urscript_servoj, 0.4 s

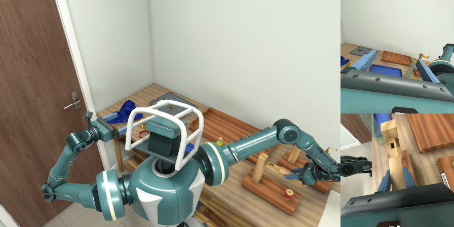R joints 18 123 -133 74 -140 -97 19, -27 -622 1026, 64 36 -68, 48 -88 -1, 32. L joints 55 45 2 143 -83 67 25, 303 103 1326, 41 -91 -7, -91 -41 6, 110. Torso joints 417. Base. Camera -486 163 1944, 75 -27 -61, -34 -94 -1
servoj([0.3213, 2.1509, -2.3260, 1.2834, -2.4435, -1.6866, 0.3251]) # right
rq_move(182) # right
servoj([0.9648, 0.7793, 0.0331, 2.4910, -1.4492, 1.1755, 0.4427]) # left
rq_move(0) # left
set_torso([0.417])
set_base([0.000, 0.000, 0.0000])

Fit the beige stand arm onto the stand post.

servoj([0.3104, 2.1561, -2.3098, 1.2982, -2.4443, -1.6840, 0.3246]) # right
rq_move(255) # right
servoj([0.9624, 0.7795, 0.0355, 2.4910, -1.4478, 1.1756, 0.4411]) # left
